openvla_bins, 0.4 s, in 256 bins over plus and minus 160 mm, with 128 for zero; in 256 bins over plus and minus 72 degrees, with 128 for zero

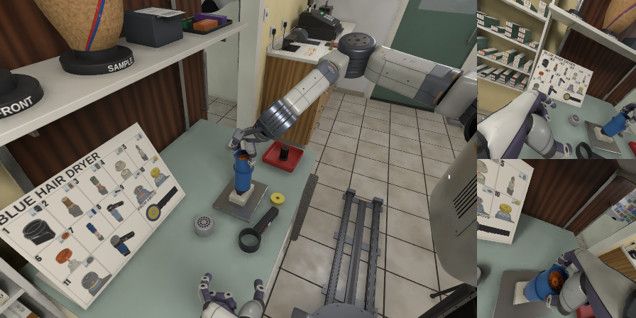R 18 -1 784, -4 77 64, -55 -55 63, 49, tips 14 14 124, 25 78 125, 6 79 125, -10 42 56, -22 42 51. L -11 221 446, 8 -17 98, 99 9 -6, 52, tips 15 -1 124, 15 -92 125, 6 -43 75, -10 -40 66, -22 -39 59. Base. Camera 688, 3 -77 -64

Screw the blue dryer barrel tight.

128 128 128 127 144 142 91 129 129 127 128 128 128 128 127 127 128 129 127 128 128 128 128 128 128 128 128 128 139 128 128 128 128 128 128 128 128 128 128 128 128 128 128 128 128 128 128
